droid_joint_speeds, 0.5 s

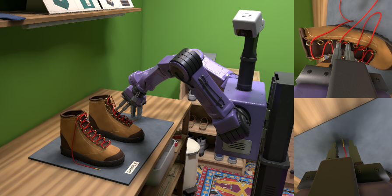R joints 119 18 49 76 -29 -83 168, 584 -122 36, 0 0 -100, -97 23 0, 30. L joints 145 14 41 105 -72 -52 8, 591 75 146, 66 2 -75, -75 -2 -66, 12. Torso joints 602. Base. Camera 58 1267 671, 30 -89 -34, -94 -33 4

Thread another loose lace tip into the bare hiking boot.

[0.00, -0.14, -0.08, -0.09, 0.08, 0.06, 0.05, 0.72, 0.00, 0.01, 0.00, 0.00, 0.00, 0.00, 0.00, 0.87, -0.001, 0.000, 0.000, 0.000]
